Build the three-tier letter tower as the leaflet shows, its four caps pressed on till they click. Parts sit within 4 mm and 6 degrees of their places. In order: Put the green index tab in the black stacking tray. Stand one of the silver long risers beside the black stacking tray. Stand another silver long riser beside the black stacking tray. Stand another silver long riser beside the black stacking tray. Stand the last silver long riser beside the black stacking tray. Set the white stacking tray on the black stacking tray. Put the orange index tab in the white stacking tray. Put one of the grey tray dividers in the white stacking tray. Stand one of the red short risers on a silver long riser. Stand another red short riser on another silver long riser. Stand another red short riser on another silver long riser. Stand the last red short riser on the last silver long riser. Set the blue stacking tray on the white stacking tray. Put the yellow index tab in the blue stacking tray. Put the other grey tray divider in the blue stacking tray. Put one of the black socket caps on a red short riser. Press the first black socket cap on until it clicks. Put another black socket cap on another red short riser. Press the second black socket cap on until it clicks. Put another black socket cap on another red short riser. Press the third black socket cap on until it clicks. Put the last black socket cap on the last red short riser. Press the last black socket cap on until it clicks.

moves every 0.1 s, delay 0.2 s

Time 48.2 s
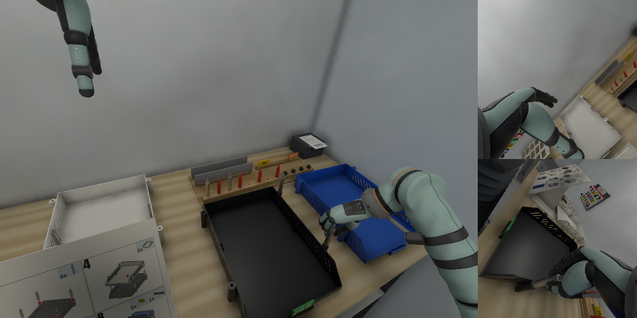C534 R566609336500599516401498511005t512529605i518548606m503545605e614603273 L458518317500600500544500410080t513510603i518411604m503410605e420492241 E474526

R500501499499500501500
R500503500
R500504500498500501500
R500504499
hold
R500500499
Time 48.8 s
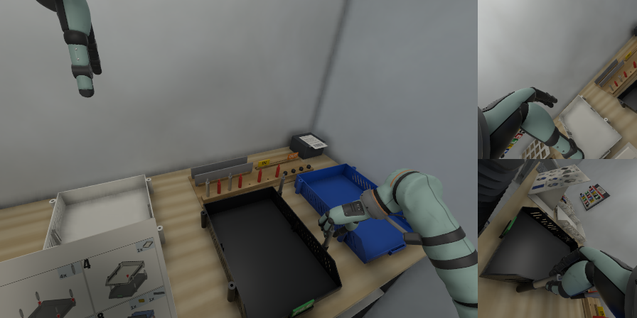C534 R566611336498599513401497511005t512529605i518548606m503545605e613603272 L458518317500600500544500410080t513510603i518411604m503410605e420492241 E474526

hold
hold
R500499499t500501500i500501500m500501500
R500498499t499500500i500499500m500499500
Rt500499500i500501500m500501500
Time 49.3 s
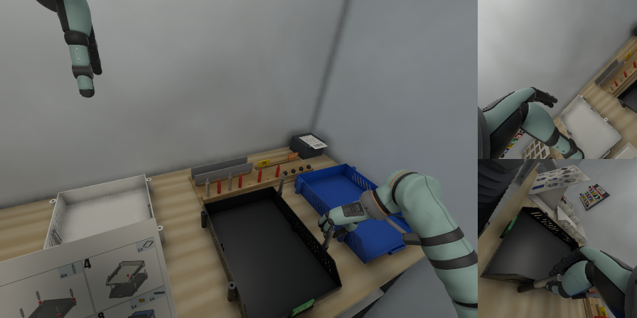C534 R566611336498599513401497511006t512528605i518549606m503545605e613603273 L458518317500600500544500410080t513510603i518411604m503410605e420492241 E474526

R499497499t500499500i500501500m500501500
R499496499t500498500i500502500m500503500e498501502
R500496498t500497500i500503500m500503500e498501502
R500494498t501493499i500508499m500510500
R499491499t501491499i500510499m500513500
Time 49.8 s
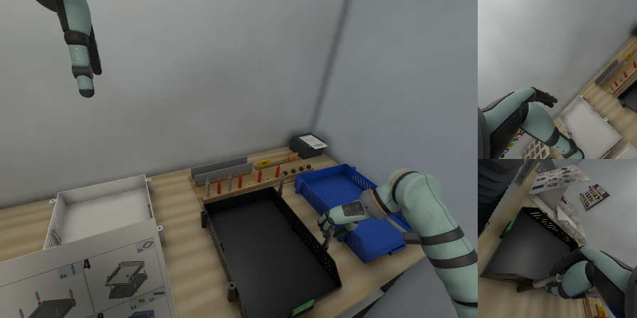C534 R566610336498599514401497511011t512525605i518551606m503548605e613603273 L458518317500600500544500410080t513510603i518411604m503410605e420492241 E474526

R499485499t501494499
R499477499t500497500i500504500
R499468499500501500500m501502500
R497462499500503500500e509476514
R492457501501508500500
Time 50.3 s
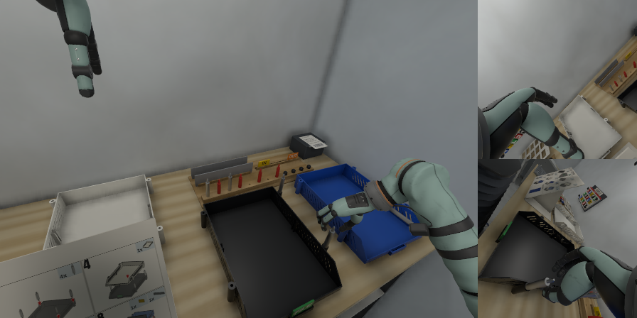C534 R566600336499599513401497511030t512518604i518561605m503561605e617596276 L458518317500600500544500410080t513510603i518411604m503410605e420492241 E474526

R488453504501512500500
R483454509501513500500
R478458515502514499500e499462527
R473466522502514499500e493463530
R469474528501514500500e490462530
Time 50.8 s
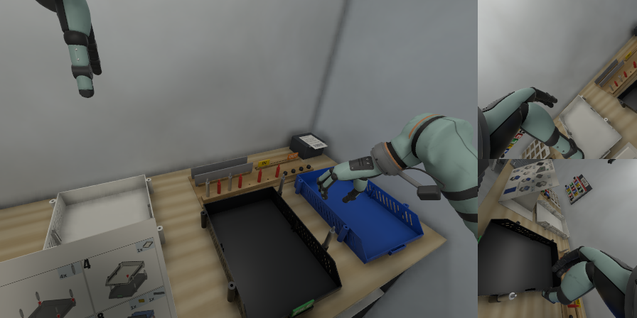C534 R558577341503599515405498532030t512518604i518561605m504561605e620576288 L458518317500600500544500410080t513510603i518411604m503410605e420492241 E474526

R467484532502514500500e486466529
R466492535502514500500e481472529
R466499536502514500500e474484532
R467506535503514500500e468501534
R467512534503514500500
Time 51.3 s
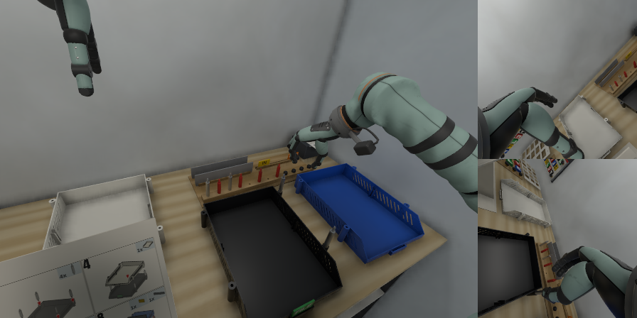C534 R539571361510599514419500558030t512518604i518561605m504561605e611558304 L458518317500600500544500410080t513510603i518411604m503410605e420492241 E474526

R466516534502513500500
R466520533502513499500
R466522531503514499500
R467525529503514499500
R468527527502513498500
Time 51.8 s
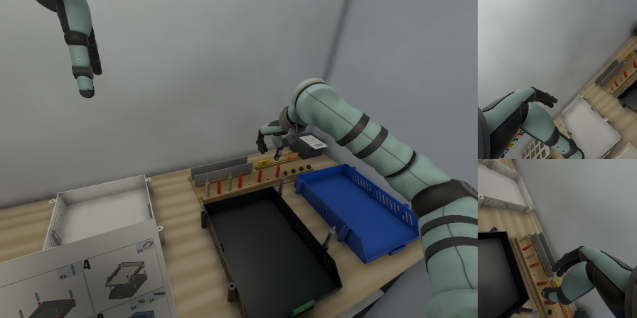C534 R524580378514598512435500576030t512518604i518561605m504561605e591564319 L458518317500600500544500410080t513510603i518411604m503410605e420492240 E474526

R469530525501513498500
R469532523502512499500
R469535520502509499500
R471536515502505499500
R477531509
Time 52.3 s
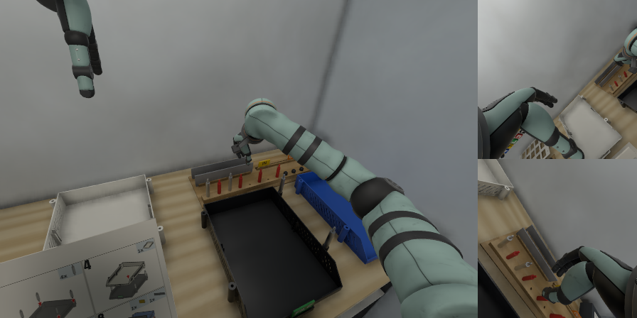C534 R508597392519598509454501589030t512518604i518561605m504561605e569572326 L458518317500600500544500410080t513510603i518411604m503410605e421492240 E474526

R483523503
R490512499
hold
R499499498
R500499498500500500500
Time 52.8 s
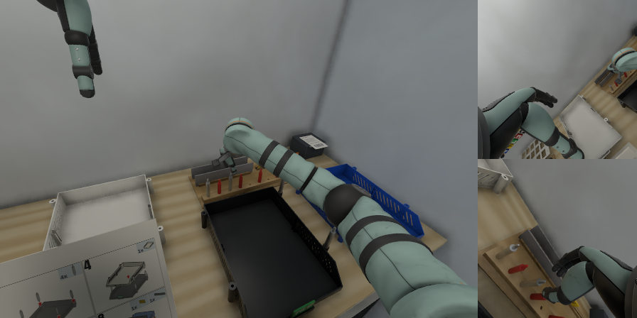C534 R501607395520597510456500590030t512518604i518561605m504561605e561577326 L458518317500600500544500410080t513510603i518411604m503410605e421492240 E474526

hold
hold
R499498499
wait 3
R500508498
R501519499
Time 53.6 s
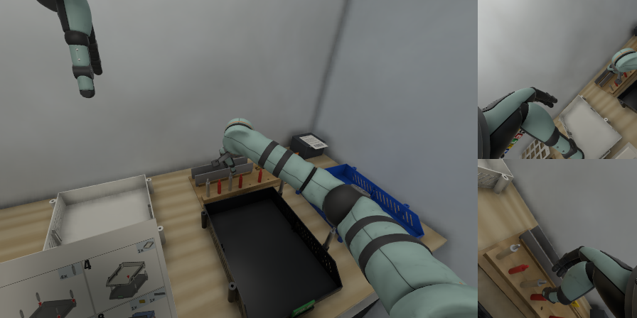C534 R500608395520598510456500590030t512518604i518561605m504561605e561577326 L458518317500600500544500410080t513510603i518411604m503410605e421492240 E474526

R501522499500500499500
R500520499
R500514498
R500507498
R500502498
